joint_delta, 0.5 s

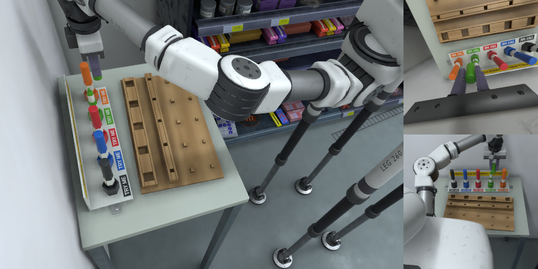R joints -15 106 90 71 74 96 121, 809 -219 190, -1 0 -100, -5 100 0, 21. Torso joints 636. Base. Camera 787 392 776, -25 -52 -82, -95 28 11

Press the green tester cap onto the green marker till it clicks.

R511490511444515500547490
